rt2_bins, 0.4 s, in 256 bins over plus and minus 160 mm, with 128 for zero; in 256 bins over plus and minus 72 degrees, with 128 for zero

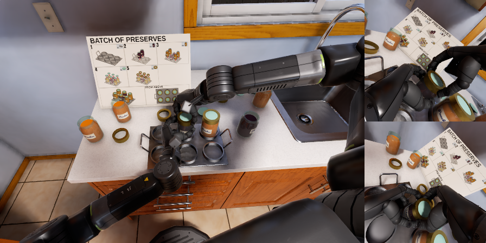R 442 -181 108, -1 0 -100, 92 39 -1, 55, tips 16 12 124, 24 82 125, 7 82 125, -10 43 56, -22 42 51. L 439 -175 69, 46 -84 -27, -88 -48 0, 59, tips 15 -10 124, 24 -84 125, 7 -84 125, -10 -43 56, -22 -42 51. Base. Head -20 50. Camera 64 -29 566, 61 -22 -76, -34 -94 0

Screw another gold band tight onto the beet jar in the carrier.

0 129 128 128 128 128 47 150 128 128 128 128 128 128 128 128 128 128 128 128 128 128 128 128 128 128 128 128 128 137 128 128 128 128 128 128 128 128 128 128 128 128 128 128 128 128 128 128 128 128
